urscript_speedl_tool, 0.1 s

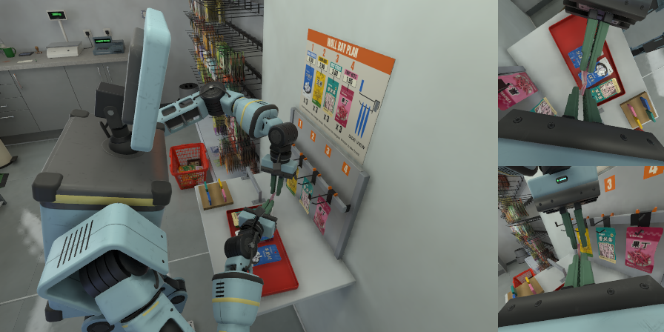R 68 632 641, 44 7 89, 90 0 -44, 2. L 91 617 689, -7 99 -16, -90 1 44, 10. Base. Camera 1674, 0 59 80, 100 0 0

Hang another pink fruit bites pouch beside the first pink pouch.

speedl(in_tool([0.000, 0.000, 0.000, 0.00, 0.00, 0.00]), a=5) # right
rq_move(254) # right
speedl(in_tool([0.013, 0.001, 0.002, 0.00, 0.00, 0.00]), a=5) # left
rq_move(232) # left
set_base([0.000, 0.000, 0.00])
